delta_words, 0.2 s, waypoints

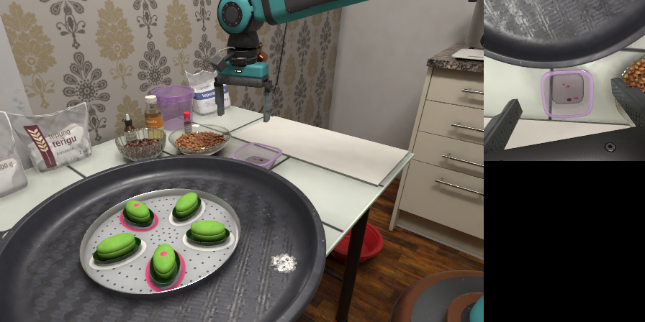R -1 269 762, 0 100 0, -92 0 40, 110. Camera 449, -1 46 89, 100 2 0

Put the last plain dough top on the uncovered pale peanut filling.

R right 4 away 4 ccw 1
